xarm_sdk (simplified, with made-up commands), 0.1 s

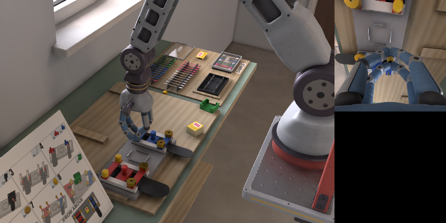R 724 29 88, 0 0 -100, 99 13 0, 0, tips 19 -7 147, 18 5 147, -18 6 146, -18 -6 146. Camera 245 1003 899, 30 -77 -56, -91 -40 6
arm.set_servo_cartesian([724.4, 29.2, 87.8, 179.9, -0.2, 97.6])
arm.set_gripper_position(0)
arm.move_thumb(18.8, -6.6, 146.5)
arm.move_index(18.4, 5.3, 147.1)
arm.move_middle(-18.4, 5.8, 146.5)
arm.move_ring(-18.4, -6.1, 146.4)

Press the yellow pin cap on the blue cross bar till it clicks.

arm.set_servo_cartesian([724.4, 29.2, 82.8, 179.9, -0.2, 97.6])
arm.move_thumb(18.8, -1.8, 145.2)
arm.move_index(18.4, -1.8, 144.7)
arm.move_middle(-18.4, -0.7, 144.4)
arm.move_ring(-18.4, 0.4, 144.3)
